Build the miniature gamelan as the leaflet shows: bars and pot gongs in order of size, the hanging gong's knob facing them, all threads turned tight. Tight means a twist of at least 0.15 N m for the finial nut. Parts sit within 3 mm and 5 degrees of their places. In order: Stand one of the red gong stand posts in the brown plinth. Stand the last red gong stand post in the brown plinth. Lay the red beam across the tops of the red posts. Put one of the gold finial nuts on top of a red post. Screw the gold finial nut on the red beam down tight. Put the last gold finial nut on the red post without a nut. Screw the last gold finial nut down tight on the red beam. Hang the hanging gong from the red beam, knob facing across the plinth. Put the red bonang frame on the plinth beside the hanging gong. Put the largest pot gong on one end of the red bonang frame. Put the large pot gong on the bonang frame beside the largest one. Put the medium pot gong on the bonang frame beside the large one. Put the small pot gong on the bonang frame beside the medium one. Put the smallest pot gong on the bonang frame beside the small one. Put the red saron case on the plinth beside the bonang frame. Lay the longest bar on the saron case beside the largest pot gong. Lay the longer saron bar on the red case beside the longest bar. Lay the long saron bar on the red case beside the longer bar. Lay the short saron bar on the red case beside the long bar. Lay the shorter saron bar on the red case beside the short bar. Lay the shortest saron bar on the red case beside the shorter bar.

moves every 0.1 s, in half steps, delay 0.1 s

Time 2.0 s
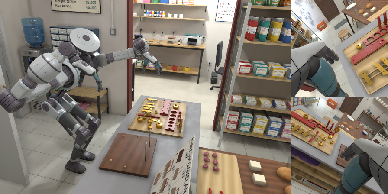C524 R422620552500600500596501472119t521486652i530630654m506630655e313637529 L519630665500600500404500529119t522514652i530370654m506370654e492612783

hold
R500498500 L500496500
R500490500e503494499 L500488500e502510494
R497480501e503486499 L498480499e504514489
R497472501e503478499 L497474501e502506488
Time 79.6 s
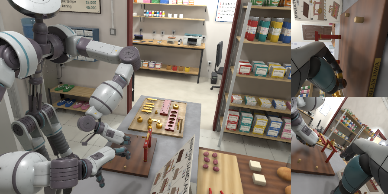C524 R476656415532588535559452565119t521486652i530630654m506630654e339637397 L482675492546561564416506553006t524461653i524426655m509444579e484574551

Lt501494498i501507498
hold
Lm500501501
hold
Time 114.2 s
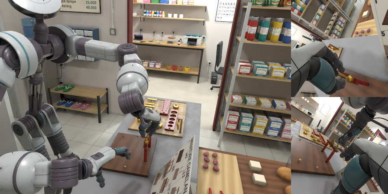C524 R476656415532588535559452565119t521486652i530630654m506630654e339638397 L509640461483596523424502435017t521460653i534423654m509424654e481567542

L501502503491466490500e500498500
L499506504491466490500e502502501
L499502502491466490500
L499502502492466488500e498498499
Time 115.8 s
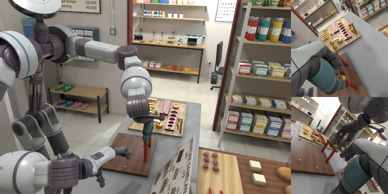C524 R476656415532588535559452565119t521486652i530630654m506630654e339638397 L509648461499600500482500402019t522462653i534422654m509423654e480571541

L500500500
hold
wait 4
L501500498500498500500
hold
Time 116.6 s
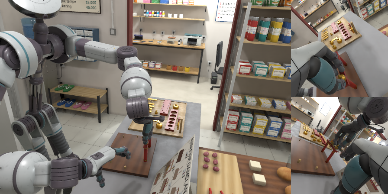C524 R476656415532588535559452565119t521486652i530630654m506630654e339638397 L509648461499600500482500402019t522462653i534422654m509423654e480571541

hold
hold
Lt500496500i500503500m500503500
Lt500495500i500504500m500504500
Lt500495500i500504500m500504500
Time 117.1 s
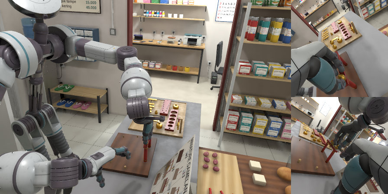C524 R476656415532588535559452565119t521486652i530630654m506630654e339638397 L509648461499600500483500402018t522461653i534423654m509423654e480571540

Lt500495500i500505500m500505500
Li500505500
Lt500493498i499503499m499503499
Lt501485494i498505497m499507496
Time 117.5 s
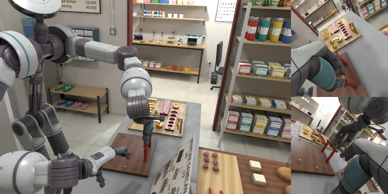C524 R476656415532588535559452565119t521486652i530630654m506630654e339637397 L509648461499600500483500402008t522456654i534429655m510427655e480571540

Lt502483494m499508496
L500504500500508500500t501487495m499508496
L499510502498524499500t501484495i500504499m499510496
L499514502498548499500i499505499m499511495e514510535
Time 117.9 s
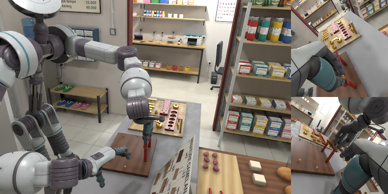C524 R476656415532588535559452565119t521486652i530630654m506630654e339638397 L509648461499600501480500402005t522454652i533431653m509427655e480571540

L499512502500578500500t501483494e524508556
L499510502500596500500t500484494e531486572
L501510503497602501500m500509496e534480586
L501510503497604501500t498485495e530478595
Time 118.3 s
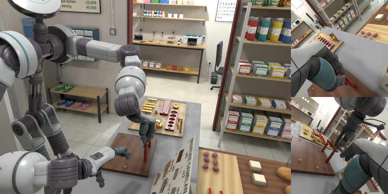C524 R475656415532588536559452565119t521486652i530630654m506630654e339638397 L508649461500600501434500425003t524453652i533431653m508427654e485569550

L501510503497604501500e527472598
L501510503497604501500e524470601
L501510503499604502500e520478606
L503510503499604502500e513486606
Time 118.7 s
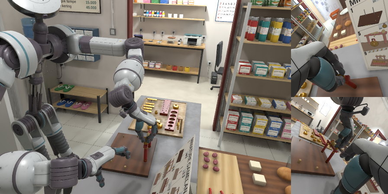C524 R475656415532588535559452565119t521486652i530630654m506630654e339638397 L508649461500600501400500492004t523453652i533432653m508427654e490562569

L503510503497604503500t498486495m501509497e509490600
L502510505497598503500i500503499m501508497e506492586
L503510503497586503500e502492563
L501512503499578504500t498487496e501490541
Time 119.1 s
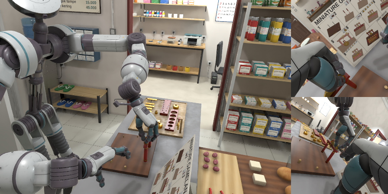C524 R475656415532588535559452565119t521486652i530630654m506630654e339638397 L508649462500600501422500562004t523454652i533432653m509427654e492558588

L501512503499568504500e500490523
L502512501499556502500e499496513
L502512501499550502500t498488496
L502512501499550502500i499502499m500508497
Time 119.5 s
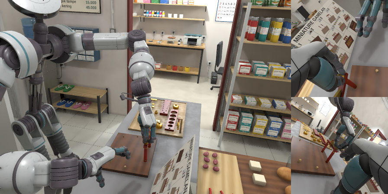C524 R476656415533588535559452565119t521486652i530630654m506630654e339637397 L509649462501600500466500594004t522454653i533432653m509426655e492555594

L502512501499550502500e503554510
L502512501501550503500t498489496e502592511
L502512501500552504500e497600501
L502512501501554503500e495580485
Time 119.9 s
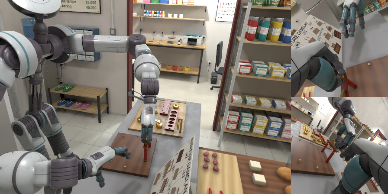C524 R475656415532588535559452565119t521486652i530630654m506630654e339638397 L509649462501600500498500600004t522454653i533432653m509426655e493565596

L503512499501560503500t502487495m499509496e495562468
L501512498502568501500e495552447
L503512499502576501500t501486495i499503499m499510496e493542429
L501512498504588501500t501484495i499505499m500510496e490530404
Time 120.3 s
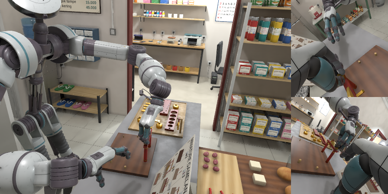C524 R475656415532588535559452565119t521486652i530630654m506630654e339638397 L509649462500600499541501591004t522453652i533432653m508426654e492579591

L501512498504598501500t500483495i499506498m500511496e485518381
L501512498504602500500e479504366
L499512497504604500500t500484495i499505498m500510496e470492360
L499512497504604500500t500486495e462486359
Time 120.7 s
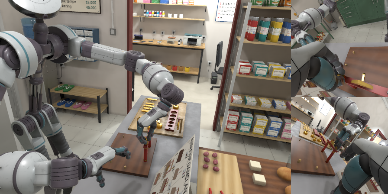C524 R476656415532588535559452565119t521486652i530630654m506630654e339637397 L510649462499600498590502543004t522453652i533432653m509426655e489582569

L499512497505600498500t500487495i499503499m500509496e459486373
L498510499505566498500i499502499e469490418
Lt501488496m500508496e486498465
Lm500508497
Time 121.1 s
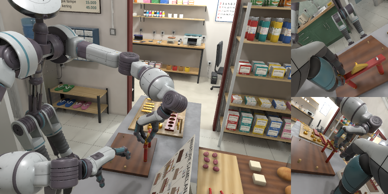C524 R476656415532588535559452565119t521486652i530630654m506630654e339638397 L510649461498600499597501478004t522454652i533432653m509427655e481579545

Lt501486495
Lt500489496m500507497
L499502502t500496499i500501500m500503499
L499496502t500501500i500499500m500499500
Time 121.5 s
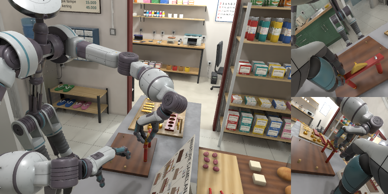C524 R476656415532588535559452565119t521486652i530630654m506630654e339638397 L510649461499600499597501478004t522454652i533432653m509427655e481579544

L499494502
L499496502500496500500i500499500m500499500
L498500499500462500500t500501500i500499500m500499500
L500504500500422500500t500503500i500497500m500497500e530514591
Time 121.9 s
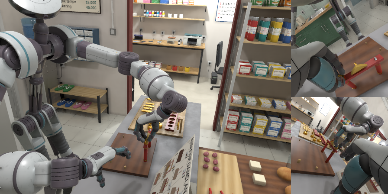C524 R476655415533588535559452565119t521486652i530630654m506630654e339637397 L510648462499600500598501479007t522455653i533431653m509426655e482579545

L503504503498400499500t500504500i500496500m500496500
L502500505497394501500m500497500e535512639
L499500504496394500500t500501500i500498500
L497500503496396500500e518496633
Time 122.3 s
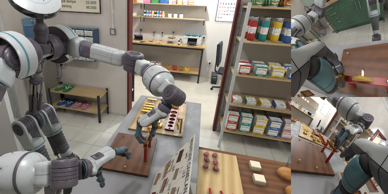C524 R476656415533588535559452565119t521486652i530630654m506630654e339638397 L510648462500600502585499552015t522459653i533427653m509422655e490581574

L496500500495406502500i500501500e513482612
L497498501495418502500t500501500i500500501e510458587
L497504501496424500500i500498501
L500500500496434500500t499502501i501497501e504442546
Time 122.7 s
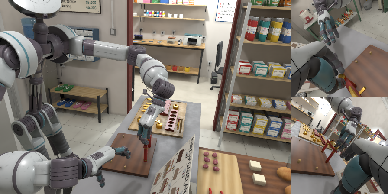C524 R476656415532588535559452565119t521486652i530630654m506630654e339638397 L509648462500600502541499591015t522459653i533426653m509422655e492576589

L497500501496444500500
L497500501498448499500i500498500
L497500501498450499500e501452509
L498500499498450499500e500484511
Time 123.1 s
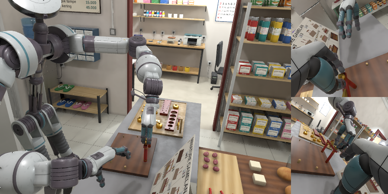C524 R476656415532588535559452565119t521486652i530630654m506630654e339638397 L509648462499600500492500600019t521461654i534423654m509422655e493560596

L498504499500448500500e499524513
L500500500500448500500e498550512
L500500500501446498500e497568507
L500502500501436498500e498574495
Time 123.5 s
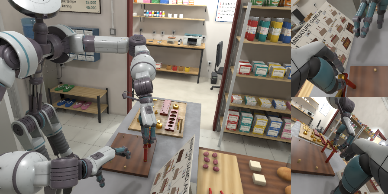C524 R476656415532588535559452565119t521486652i530630654m506630654e339637397 L509648462498600500460499591019t521461654i533423654m509422655e492566598

L499502497501424498500
L500500496501414496500
L500498496501404496500e495516423
L499502497503396499500
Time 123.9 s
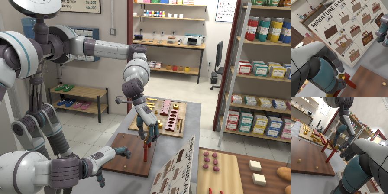C524 R476655415532588535559452565119t521486652i530630654m506630654e339637397 L509648462498600499413499549019t521461654i533423654m509422655e492578589

L499500497503394499500e487520392
L499504497505394498500
L500500496505394498500e477510382
L497502497506392500500e477466380
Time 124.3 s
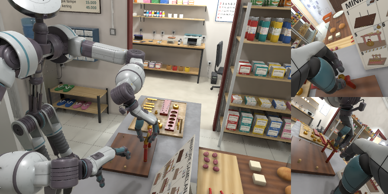C524 R476656415532588535559452565119t521486652i530630654m506630654e339637397 L509648461499600497402498482019t521461654i533423654m509422655e489582573

L499498497506392500500e477428382
L501498498504394500500e472454395
L503496499504394500500e468486411
L500498500504410501500e469488428
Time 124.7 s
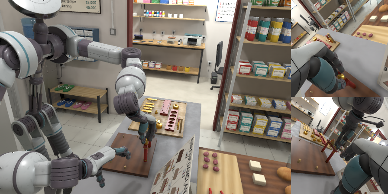C524 R476656415532588535559452565119t521486652i530630654m506630654e339637397 L509648461500600498444498417019t521461654i533423654m509422655e484574550

L500498500504452501500
L500496500502486501500
hold
hold
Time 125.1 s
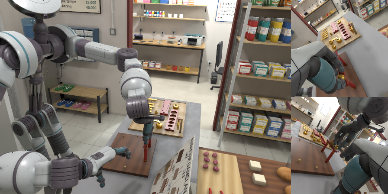C524 R476656415532588535559452565119t521486652i530630654m506630654e339637397 L509648461500600499482499402019t521461654i533423654m509422655e480573541

hold
L500500500t500498500i500499501m500502500
Lt500494500i500503501m500505500
Li500504500m500506499
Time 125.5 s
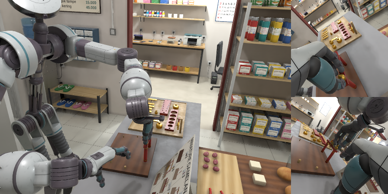C524 R476656415532588535559452565119t521486652i530630654m506630654e339637397 L509648461500600499482499402019t521461654i533422654m509422655e480573541

Lt500494500i500506500m500506500
Lt500498499i500502499m500501499
Lt501492497i500504499m500503498
Lt501487495i499505498m500506497
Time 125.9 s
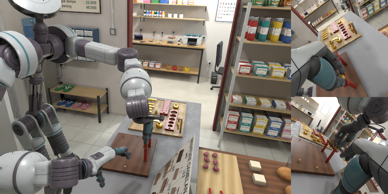C524 R476656415532588535559452565119t521486652i530630654m506630654e339637397 L509648461500600499482499402009t521456654i533427655m509427655e480573541

L500506500500512500500t501485495i499506498m499508497
L499514502502528501500t501484495i499505498m499510496
L499516502499558502500
L499512502499586502500
